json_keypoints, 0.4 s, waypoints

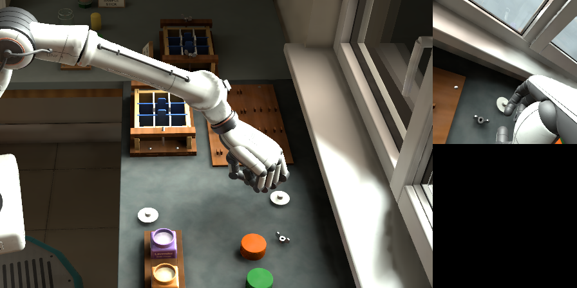R 740 -183 25, 0 -1 -100, 82 -58 1, 12, tips 24 43 154, 25 90 156, 9 62 106, -14 57 94, -31 56 85. Base. Camera 273 -1226 1131, 25 72 -65, 96 -28 5
{"arm": {"points": [740.0, -181.8, 144.7, 727.5, -173.5, 24.6, 753.3, -191.8, 24.8], "thumb": [24.5, 43.1, 154.4], "index": [25.0, 90.4, 156.2], "middle": [8.9, 61.6, 105.5], "ring": [-14.1, 56.8, 93.5], "little": [-30.5, 55.6, 84.6]}, "base": [0.0, 0.0, 0.000]}

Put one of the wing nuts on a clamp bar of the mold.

{"arm": {"points": [756.3, -145.5, 134.8, 742.6, -140.2, 14.7, 772.4, -152.4, 15.0], "thumb": [24.7, 42.2, 154.7], "index": [24.7, 91.1, 156.5], "middle": [8.8, 62.4, 105.2], "ring": [-15.0, 56.9, 94.0], "little": [-29.9, 54.8, 84.7]}, "base": [0.2, 0.0, 0.000]}
